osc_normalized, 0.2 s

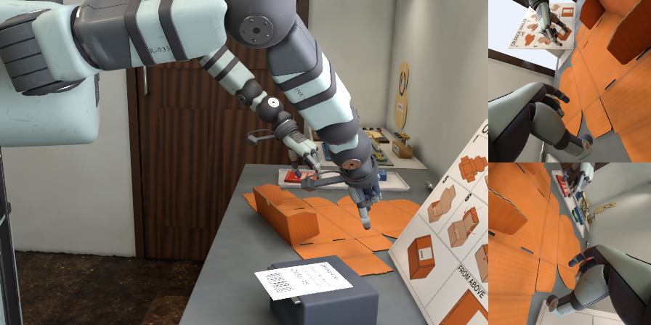R 617 -155 73, 31 -2 -95, 50 85 14, 38, tips 13 4 102, 13 73 102, 5 36 62, -8 34 55. L 622 143 67, 30 -5 -95, -32 94 -15, 42, tips 13 -2 100, 13 -76 101, 5 -36 63, -8 -34 56. Base. Camera 166 -906 390, 26 94 -25, 97 -26 1

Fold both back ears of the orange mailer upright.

[0.074, -0.012, -0.045, 0.002, -0.025, 0.084, 0.07, 0.000, 0.025, -0.027, 0.000, -0.024, -0.019, 0.000, 0.000, 0.000, 0.000, 0.000, 0.000, 0.033, 0.018, -0.036, -0.002, -0.012, 0.012, 0.10, 0.000, -0.025, -0.030, 0.002, 0.022, -0.025, 0.000, 0.000, 0.000, 0.000, 0.000, 0.000, 0.000, 0.000, 0.000]
